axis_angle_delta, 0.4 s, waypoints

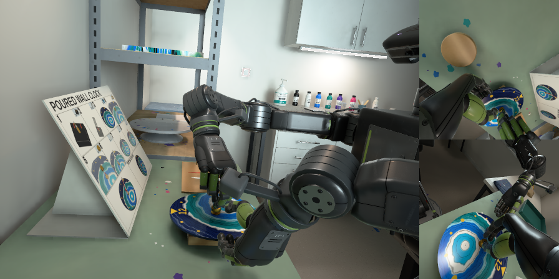R 498 50 913, 0 0 -100, -34 94 0, 8, tips 15 35 124, 23 58 125, 6 58 126, -10 40 66, -21 39 60. L 496 169 926, 24 -94 -25, -10 -28 95, 35, tips 15 -23 124, 21 -72 125, 4 -74 126, -12 -76 122, -27 -80 110. Base. Camera 589 604 1181, -11 -97 -24, -99 9 9

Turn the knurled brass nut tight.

right position: 0.1 0.0 0.1; rotation: 0.00 0.02 1.00 15.2; gripper: 0.9; thumb: 0.0 0.0 0.0; index: 0.0 0.0 0.0; middle: 0.0 0.0 -0.1; ring: 0.0 0.0 0.0; little: 0.0 0.0 0.0
left position: 0.0 0.0 0.0; rotation: 0.83 -0.42 -0.35 0.1; gripper: 3.5; thumb: 0.0 0.0 0.0; index: 0.0 0.0 0.0; middle: 0.0 0.0 0.0; ring: 0.0 0.0 0.0; little: 0.0 0.0 0.0
base: 0.0 0.0 0.0
